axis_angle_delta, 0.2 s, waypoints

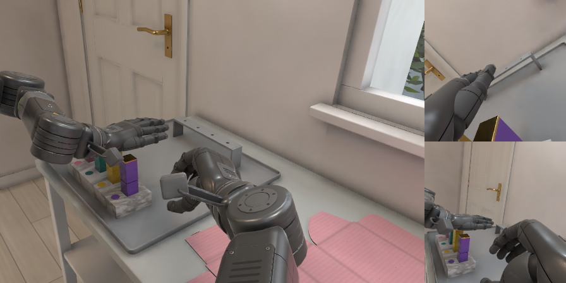R 431 -185 159, -8 71 -70, 66 57 50, 36, tips 15 21 124, 21 72 125, 4 72 125, -12 73 122, -28 75 109. L 506 44 78, 45 13 -88, -85 -23 -47, 28, tips 56 -104 74, 26 -142 100, 4 -154 102, -17 -145 97, -40 -123 85. Base. Camera 149 -551 472, 62 65 -44, 74 -68 5

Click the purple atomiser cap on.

right position: 0.0 0.0 -0.1; gripper: 3.7; thumb: 0.0 0.0 0.0; index: 0.0 0.0 0.0; middle: 0.0 0.0 0.0; ring: 0.0 0.0 0.0; little: 0.0 0.0 0.0
left position: 0.1 -2.5 -0.4; rotation: 1.00 -0.04 0.05 1.3; gripper: 2.8; thumb: -0.1 0.0 0.0; index: 0.0 -0.3 -0.4; middle: 0.0 0.0 0.0; ring: 0.0 0.0 0.1; little: 0.0 0.0 0.0
base: 0.0 0.0 0.0
